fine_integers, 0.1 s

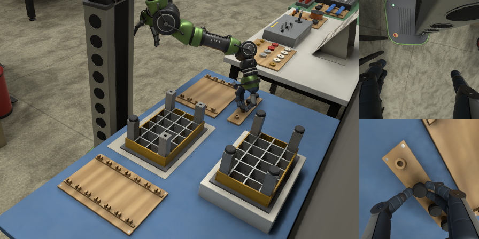R 586 -75 38, 0 0 -100, -77 64 0, 24, tips 0 -21 146, 12 20 147, -12 21 147. L -48 224 78, -10 0 -99, -99 5 10, 126, tips 0 75 145, 12 -74 147, -12 -74 147. Base. Camera 719 -1307 822, -26 76 -60, 92 39 9
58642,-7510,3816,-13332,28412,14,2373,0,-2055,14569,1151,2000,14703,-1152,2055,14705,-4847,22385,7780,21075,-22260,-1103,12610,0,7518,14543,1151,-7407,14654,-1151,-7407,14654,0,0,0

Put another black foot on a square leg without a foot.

58683,-7502,3918,-13334,28414,12,654,0,778,13107,1152,-157,13733,-1152,-207,13730,-4840,22381,7783,21073,-22259,-1086,12610,0,7519,14542,1151,-7410,14652,-1152,-7410,14652,8,-10,1
